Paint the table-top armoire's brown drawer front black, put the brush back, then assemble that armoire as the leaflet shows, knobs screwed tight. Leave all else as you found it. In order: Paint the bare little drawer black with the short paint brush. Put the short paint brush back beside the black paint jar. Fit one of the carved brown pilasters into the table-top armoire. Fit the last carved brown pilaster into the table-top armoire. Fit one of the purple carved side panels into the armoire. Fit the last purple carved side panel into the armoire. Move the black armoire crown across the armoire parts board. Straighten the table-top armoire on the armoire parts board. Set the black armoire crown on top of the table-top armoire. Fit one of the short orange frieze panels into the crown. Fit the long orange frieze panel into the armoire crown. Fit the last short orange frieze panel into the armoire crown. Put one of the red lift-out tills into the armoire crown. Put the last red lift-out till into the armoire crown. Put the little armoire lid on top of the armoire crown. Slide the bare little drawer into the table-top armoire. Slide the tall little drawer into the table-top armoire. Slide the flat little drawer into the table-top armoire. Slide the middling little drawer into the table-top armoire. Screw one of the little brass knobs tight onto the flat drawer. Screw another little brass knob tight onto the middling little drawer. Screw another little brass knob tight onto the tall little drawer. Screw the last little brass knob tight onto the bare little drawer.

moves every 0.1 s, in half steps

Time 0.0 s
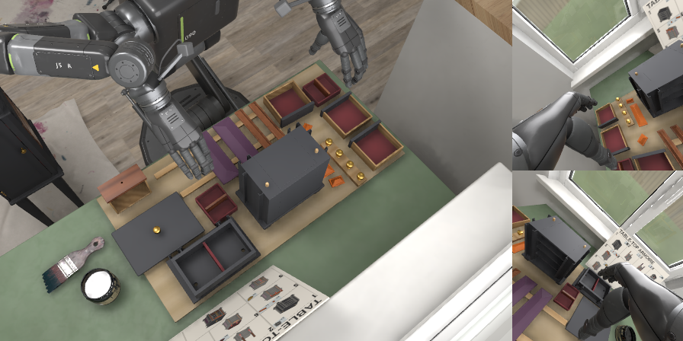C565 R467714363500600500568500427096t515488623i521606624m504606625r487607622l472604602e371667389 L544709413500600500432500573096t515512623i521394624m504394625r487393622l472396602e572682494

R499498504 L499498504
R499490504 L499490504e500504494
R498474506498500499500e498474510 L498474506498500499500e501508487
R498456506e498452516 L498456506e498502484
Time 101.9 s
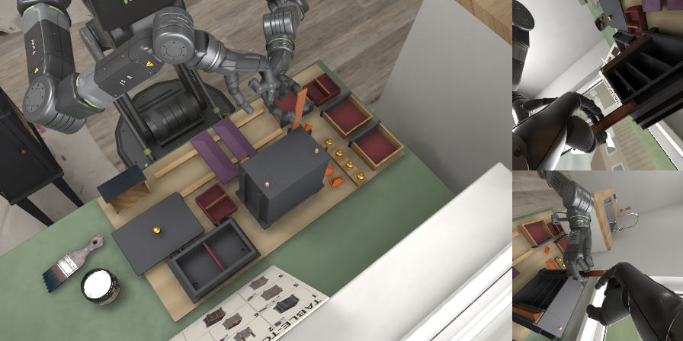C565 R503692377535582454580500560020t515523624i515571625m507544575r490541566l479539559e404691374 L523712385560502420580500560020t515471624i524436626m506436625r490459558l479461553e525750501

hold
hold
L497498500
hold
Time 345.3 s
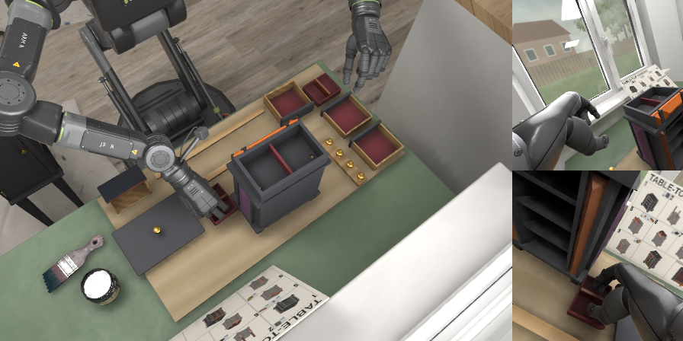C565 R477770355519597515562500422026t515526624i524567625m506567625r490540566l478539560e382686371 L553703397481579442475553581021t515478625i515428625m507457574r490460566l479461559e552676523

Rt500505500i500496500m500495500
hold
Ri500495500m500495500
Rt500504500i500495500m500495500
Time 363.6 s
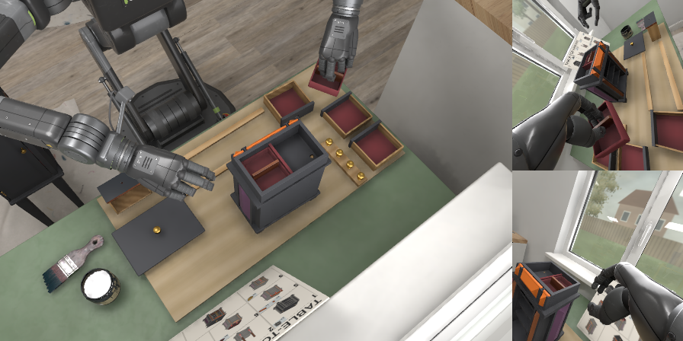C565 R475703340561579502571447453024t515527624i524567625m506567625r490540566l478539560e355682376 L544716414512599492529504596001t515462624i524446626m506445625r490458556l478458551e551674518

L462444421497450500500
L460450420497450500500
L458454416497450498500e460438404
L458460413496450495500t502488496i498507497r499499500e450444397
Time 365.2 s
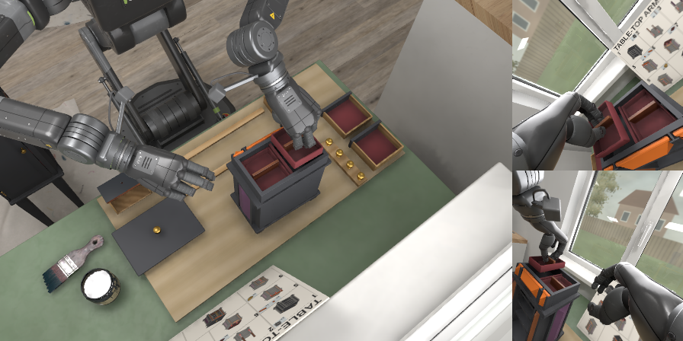C565 R475703340561579502571447453024t515527624i524567625m506567625r490540566l478539560e355681376 L523706364524597501443513581001t515462624i524446625m506445625r490457556l478458551e517658461

Lt503488496i498505498l501501501
hold
hold
Lt502489496i499507498l501501501
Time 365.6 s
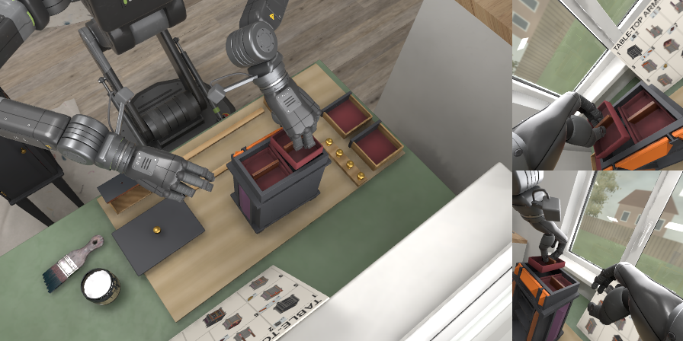C565 R475703340561579502571447453024t515527624i524567625m506567625r490540566l478539560e355681376 L522706364524597501443513581002t516462624i523445626m506445625r489457556l478459551e517658461

hold
Ll501501501
hold
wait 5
L501498506
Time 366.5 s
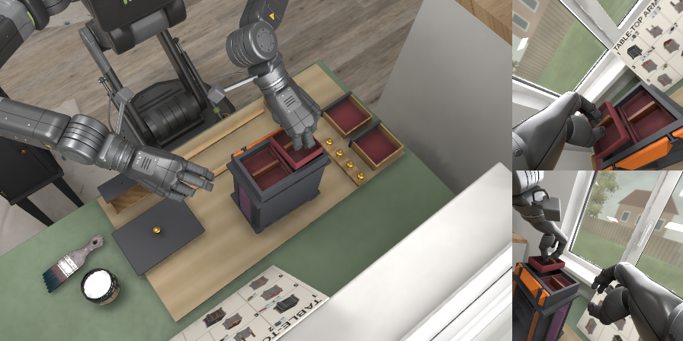C565 R475703340561579502571447453024t515527624i524567625m506567625r490540566l478539560e355681376 L522706364524597501443513581001t516462624i524446626m506445625r490457556l479460552e517658461

hold
hold
hold
L501504506
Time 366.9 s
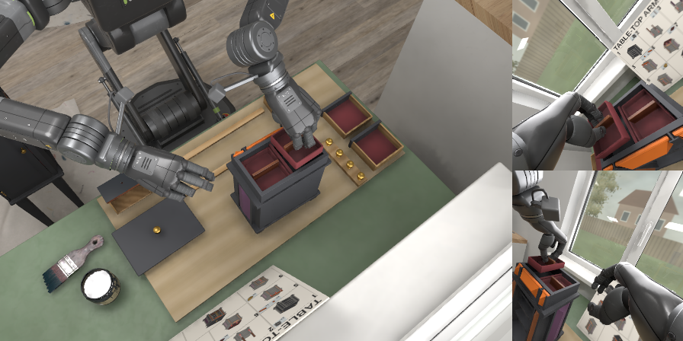C565 R475703340561579502571447453024t515527624i524567625m506567625r490540566l478539560e355681376 L523706364524597501443513581001t516462624i524446626m506445625r489457556l479460552e518658461

L501510506498500499500
L501514508
L500512507
L502506511
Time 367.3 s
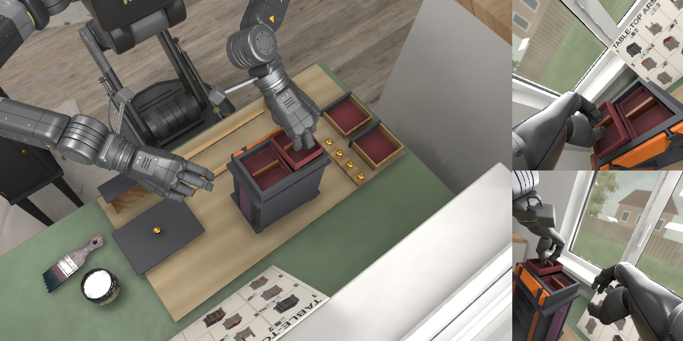C565 R475703340561579502571447453024t515527624i524567625m506567625r490540566l478539560e355681376 L523709365524597501443513581001t516462624i524446626m506445625r490457557l479460552e519658462

L502502514e502492507
L504504511506500502500
L504508505512500507500
L502508501513500510500
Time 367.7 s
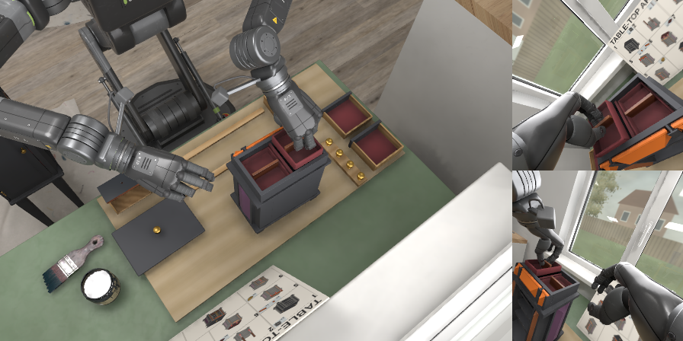C565 R475703340561579502571447453024t515527624i524567625m506567625r490540566l478539560e355681376 L523710365521598506443508582001t516461624i524445626m506445625r489457556l479460552e519658461

L502506501510500507500
L500510503506500505500
L500512503
L500514503
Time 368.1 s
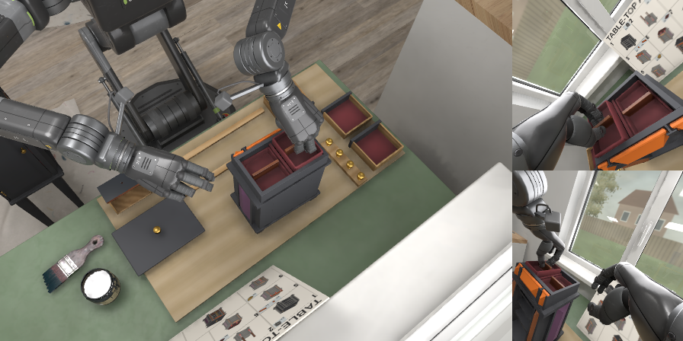C565 R475703340561579502571447453024t515527624i524567625m506567625r490540566l478539560e355681376 L524712365519598509443503582001t516461624i524445626m506445625r490457556l479460552e518661459

L498516503
L498518503
L498520503
L498520503
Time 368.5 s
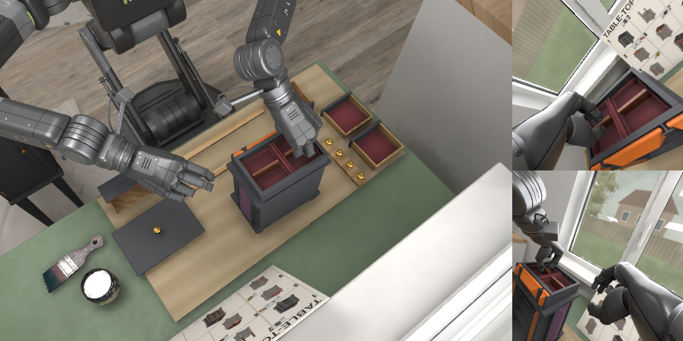C565 R475703340561579502571447453024t515527624i524567625m506567625r490540566l478539560e355681376 L523717365519598509443503582001t516461624i524445626m506445625r489457556l479460552e518662459

L499516504
L499508504
hold
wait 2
Rt499496502i499506502m500496498
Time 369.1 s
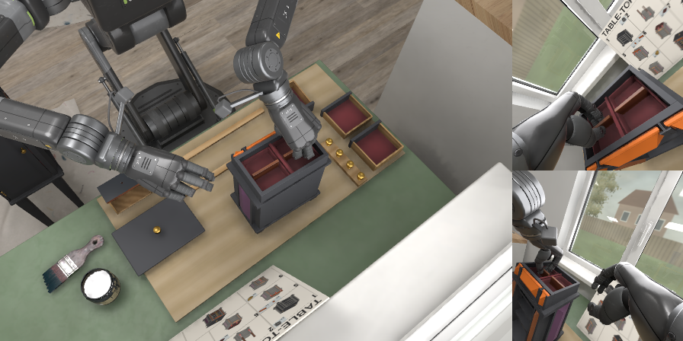C565 R475703340561579502571447453024t515527624i524567625m506566625r490540566l478539560e355681376 L523718365519598509443503582001t516461624i524445626m506445625r490457557l479460552e518663459

Rt499484503i497519503m499484486
Rt500473501i496528501m499479469
Rt501468498i493531497m500481459
Rt501474496i495522496m501493465
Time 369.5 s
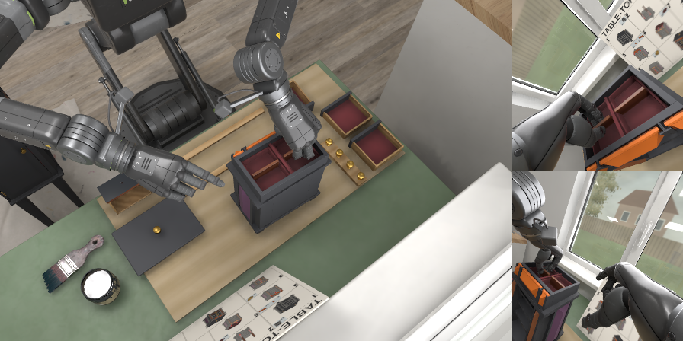C565 R475703340561579502571447453058t515498625i519599626m505543589r490540566l478539560e355681376 L523718365519598509443503582001t516461624i524445626m506445625r489457557l479460552e518663459

Ri495512497m501498482
Rm501499494
Rm500500496
hold
